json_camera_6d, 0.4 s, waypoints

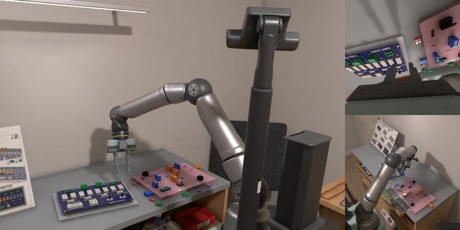R -198 219 1275, 10 98 -18, 95 -4 31, 34. Base. Camera 625, 4 -97 -25
{"arm": {"position": [-0.198, 0.219, 1.275], "rotation": [-0.293, 0.201, 0.935, 0.951, -0.040, 0.307], "gripper": 0.034}, "base": [0.000, 0.000, 0.000]}

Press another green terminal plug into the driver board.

{"arm": {"position": [-0.139, 0.232, 1.228], "rotation": [-0.049, -0.274, 0.960, 0.998, 0.026, 0.059], "gripper": 0.030}, "base": [0.000, 0.000, 0.000]}
